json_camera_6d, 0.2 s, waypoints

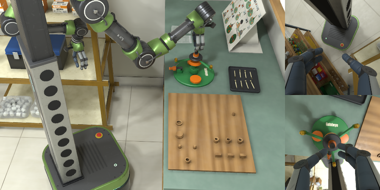R 274 -246 1829, 3 77 64, 20 62 -76, 25, tips 0 -21 145, 12 21 146, -12 21 146. L -350 -165 2044, 10 93 35, -63 -21 75, 49, tips 0 34 146, 12 -32 146, -12 -33 147. Base. Camera 2118, -1 -72 -69
{"right": {"position": [0.274, -0.246, 1.829], "rotation": [0.980, -0.149, 0.132, 0.197, 0.623, -0.757], "gripper": 0.025, "thumb": [0.000, -0.021, 0.145], "index": [0.012, 0.021, 0.146], "middle": [-0.012, 0.021, 0.146]}, "left": {"position": [-0.350, -0.165, 2.044], "rotation": [-0.774, 0.296, -0.560, -0.625, -0.213, 0.751], "gripper": 0.049, "thumb": [0.000, 0.034, 0.146], "index": [0.012, -0.032, 0.146], "middle": [-0.012, -0.033, 0.147]}, "base": [0.000, 0.000, 0.000]}

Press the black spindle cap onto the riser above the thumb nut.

{"right": {"position": [0.275, -0.242, 1.835], "rotation": [0.980, -0.145, 0.136, 0.198, 0.666, -0.719], "gripper": 0.014, "thumb": [0.000, -0.016, 0.145], "index": [0.012, 0.014, 0.146], "middle": [-0.012, 0.015, 0.146]}, "left": {"position": [-0.350, -0.165, 2.044], "rotation": [-0.779, 0.295, -0.553, -0.618, -0.211, 0.757], "gripper": 0.050, "thumb": [0.000, 0.034, 0.146], "index": [0.012, -0.033, 0.146], "middle": [-0.012, -0.033, 0.147]}, "base": [0.000, 0.000, 0.000]}
